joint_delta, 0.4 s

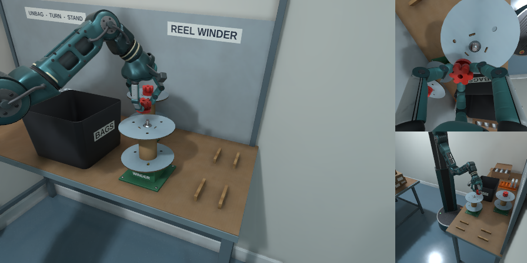R joints -26 26 99 -13 -78 -149, 557 222 247, 14 20 -97, -99 8 -12, 34, tips 0 -25 151, 23 13 152, -21 12 151. Torso joints 797. Base. Camera 389 -454 514, 42 78 -46, 89 -44 8

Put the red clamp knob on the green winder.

R503498507504499492485t500518491i475480482m521485488 B500500500
